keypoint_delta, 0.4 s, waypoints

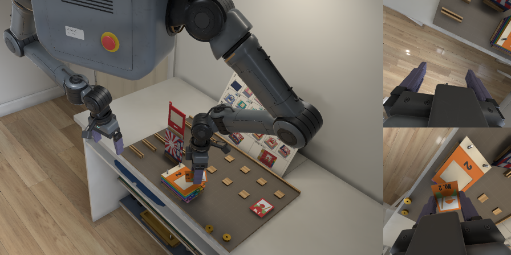R 96 940 978, 0 100 0, -9 0 100, 55. L -218 888 1048, 9 99 15, 83 0 -56, 94. Base. Camera 1053, 5 60 80, 100 -8 0

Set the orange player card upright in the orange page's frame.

R465498519534501524465501476 L500500500 B500500500
